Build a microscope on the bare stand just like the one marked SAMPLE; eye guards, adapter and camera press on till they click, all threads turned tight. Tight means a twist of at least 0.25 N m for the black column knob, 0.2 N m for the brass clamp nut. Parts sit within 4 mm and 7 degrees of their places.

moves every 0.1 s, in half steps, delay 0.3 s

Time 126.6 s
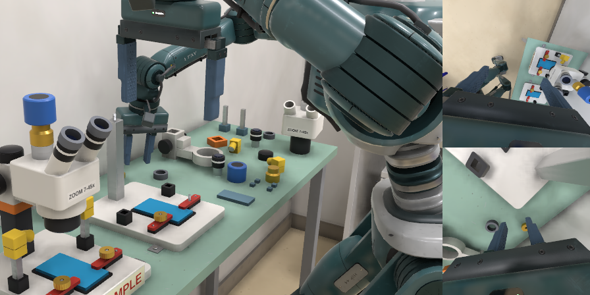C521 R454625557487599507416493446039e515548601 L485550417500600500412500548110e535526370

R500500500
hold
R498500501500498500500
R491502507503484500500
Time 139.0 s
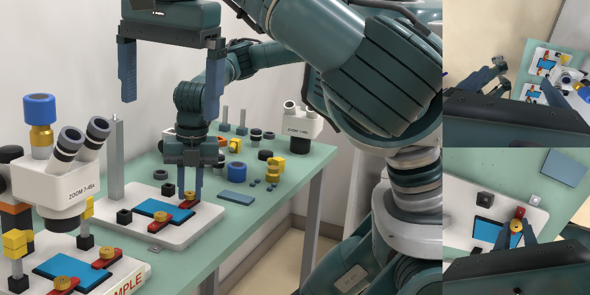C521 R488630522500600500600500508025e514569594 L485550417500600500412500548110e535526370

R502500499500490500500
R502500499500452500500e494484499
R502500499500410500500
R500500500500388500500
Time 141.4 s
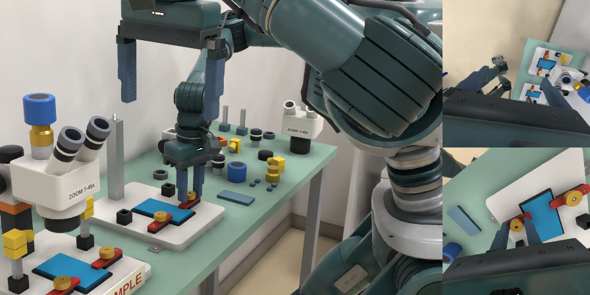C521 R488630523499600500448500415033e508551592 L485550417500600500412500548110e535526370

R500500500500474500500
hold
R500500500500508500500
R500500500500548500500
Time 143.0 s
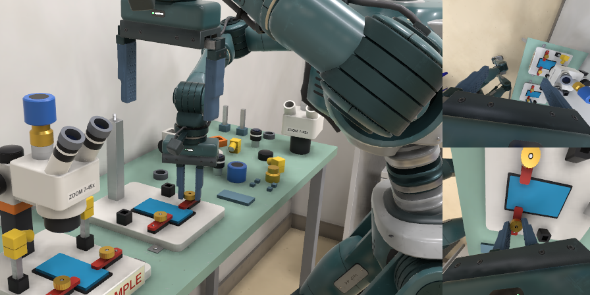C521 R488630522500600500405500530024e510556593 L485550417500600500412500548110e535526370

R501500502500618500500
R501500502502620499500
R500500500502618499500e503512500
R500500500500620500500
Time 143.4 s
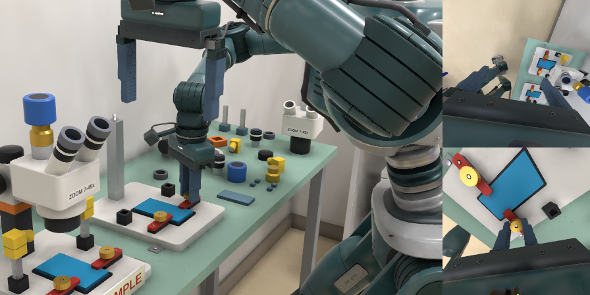C521 R488630522499600500462500593024e511560593 L485550417500600500412500548110e535526370

R500500500500620500500
R500500500500618500500
R500500500500620500500
R500500500500618500500
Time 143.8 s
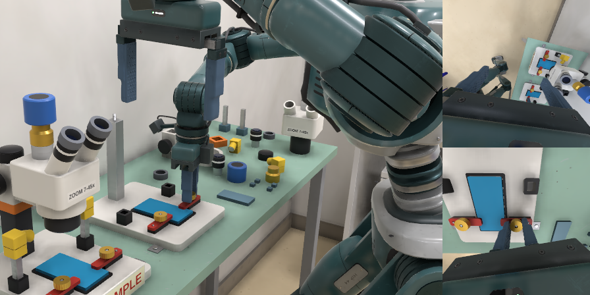C521 R488630522499600500546500589024e512564593 L485550417500600500412500548110e535526370

R500500500500610500500e504516499
R500500500500570500500
R500500500500526500500
hold
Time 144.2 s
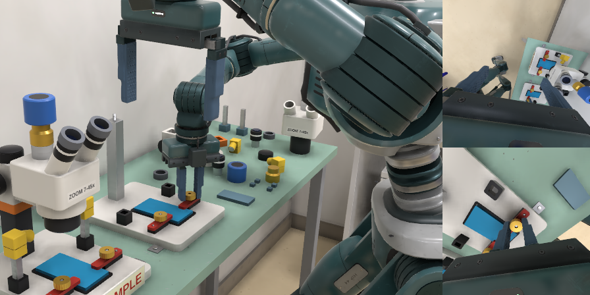C521 R488630523500600500598500522024e513568593 L485550417500600500412500548110e535526370

hold
R500500500500500500510
R500500500500500500509
hold
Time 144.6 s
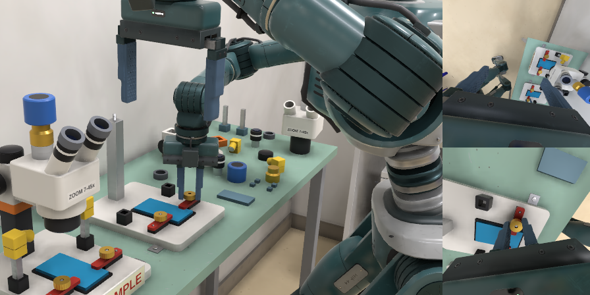C521 R488630523500600500600500501024e513569593 L485550417500600500412500548110e535526370

hold
R500500500500492500500
R500500500500454500500
R500500500500410500500
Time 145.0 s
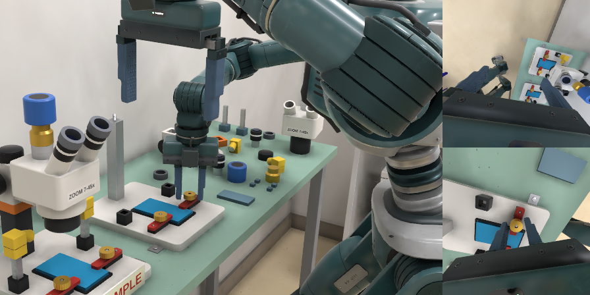C521 R488630523500600500600500501034e513569593 L485550417500600500412500548110e535526370

R500498500500388500500
R500500500500384500500
R500500500500382500500e492474499
R500500500500382500500
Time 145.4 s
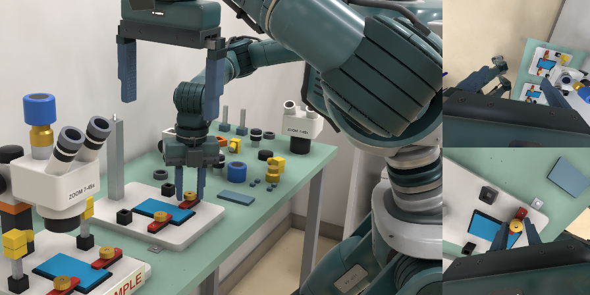C521 R488630523499600500590500543033e513566594 L485550417500600500412500548110e535526370

R500500500500382500500
R502500499500384500500
R500500500500384500500
R500500500500382500500
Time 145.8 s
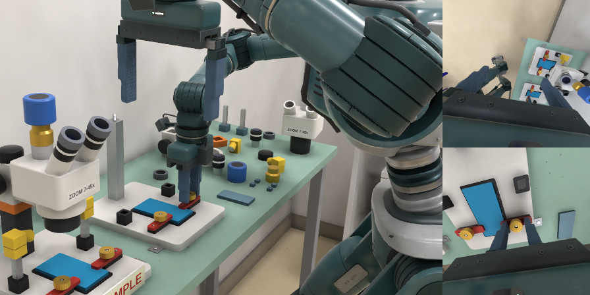C521 R488630523500600500526500597033e511562593 L485550417500600500412500548110e535526370

R500500500500382500500e493480495
R500500500500384500500
R500500500500384500500
R500500500500384500500
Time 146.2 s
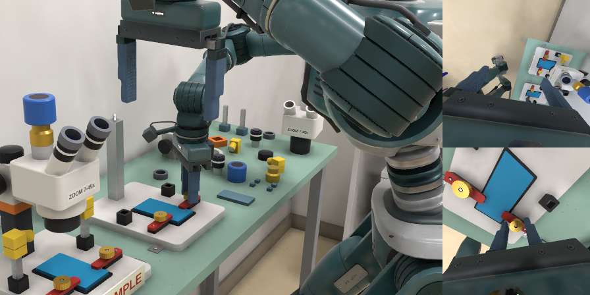C521 R488630523500600500444500583033e510558593 L485550417500600500412500548110e535526370

R500500500500382500500
R500498500500382500500e495478497
R500500500500382500500
R500500500500382500500
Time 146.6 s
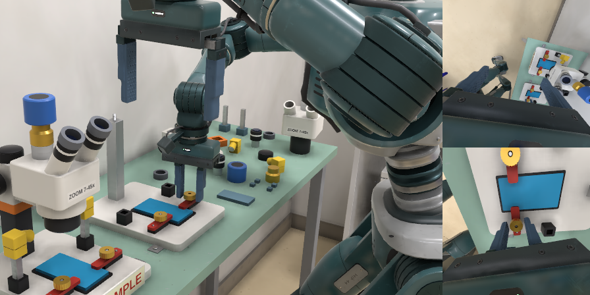C521 R488630523500600500401500513033e509555592 L485550417500600500412500548110e535526370

R500500500502384499500
R500500500500382500500
R500500500500384500500
R500500500500390500467
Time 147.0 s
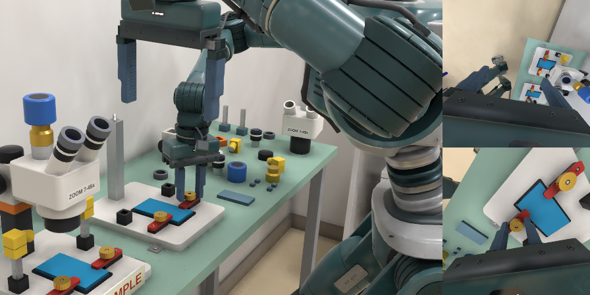C521 R488630523500600500426500433033e508552591 L485550417500600500412500548110e535526370

R500500500500430500500
R500500500
hold
R500500500500508500500
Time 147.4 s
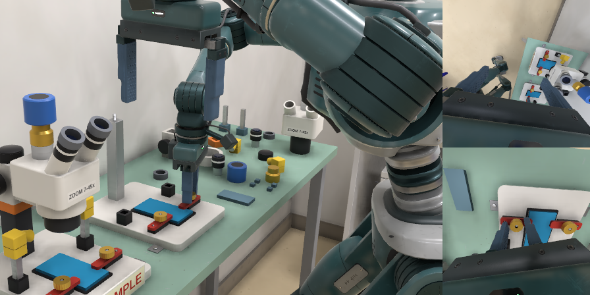C521 R488630523499600500496500400026e508550591 L485550417500600500412500548110e535526370

R500500500500548500500e500500500
R500500500500592500500
R500500500500612500500
R500500500500618500500
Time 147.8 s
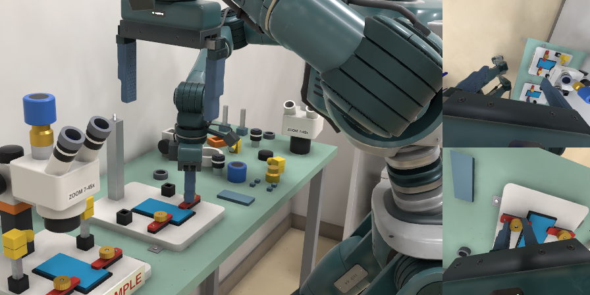C521 R488630523499600500495500400025e508550591 L485550417500600500412500548110e535526370

R500500500500618500500
R500500500500616500500e502508503
R500500500500616500500
R500500500500618500500
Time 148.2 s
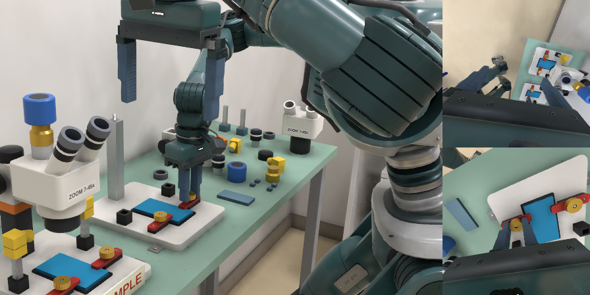C521 R488630522500600500424500435025e509553592 L485550417500600500412500548110e535526370

R500500500500618500500
R500500500500616500500
R501500502500616500500
R501500502500616500500
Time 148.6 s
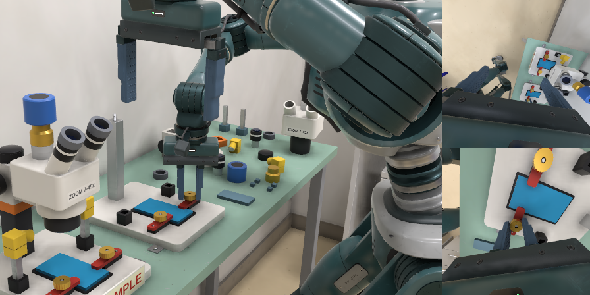C521 R488630522500600500401500514025e509556592 L485550417500600500412500548110e535526370

R500500500500618500500e503512500
R500500500500618500500
R500500500500618500500
R500500500500618500500
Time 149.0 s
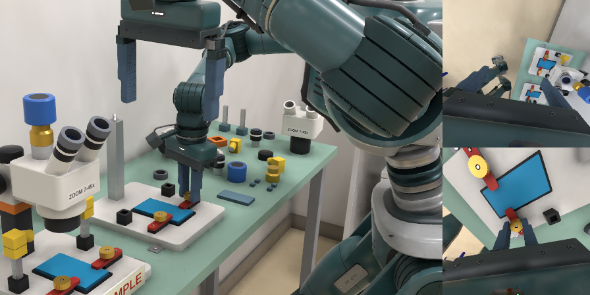C521 R488630522500600500445500584025e510559593 L485550417500600500412500548110e535526370

R500500500500618500500
R500500500500616500500
R500500500500618500500e504516499
R500500500500618500500
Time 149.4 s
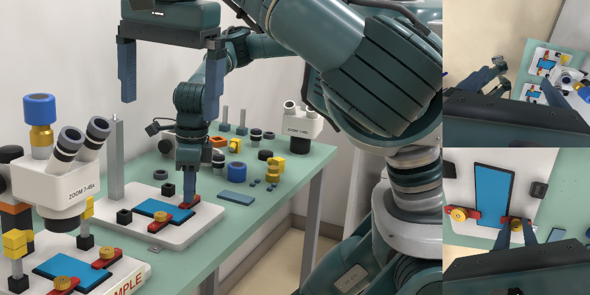C521 R488630522500600500528500596025e512563593 L485550417500600500412500548110e535526370

R500500500500618500500
R500500500500608500500
R500500500500570500500
hold
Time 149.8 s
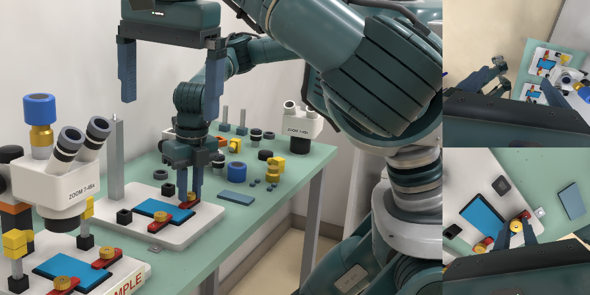C521 R488631522500600500591500542025e513567593 L485550417500600500412500548110e535526370

hold
R500500500500500500500
R500500500500500500510
R500500500500500500508
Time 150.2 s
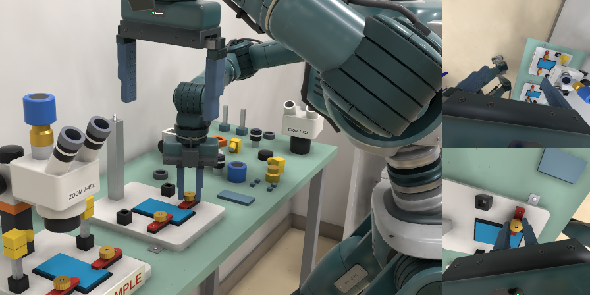C521 R488631522500600500600500502025e514569593 L485550417500600500412500548110e535526370

hold
hold
R500500500500492500500
R500500500500454500500
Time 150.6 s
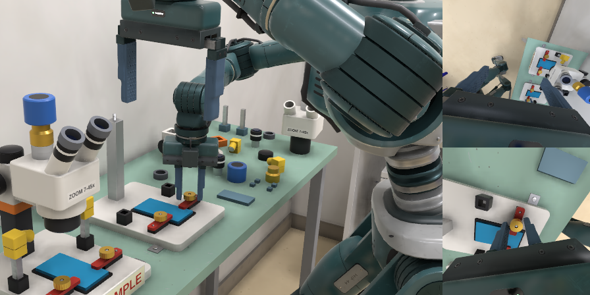C521 R488631522500600500600500502033e514569593 L485550417500600500412500548110e535526370

R500500500500410500500e492478499
R500500500500388500500
R500500500500384500500
R500500500500382500500
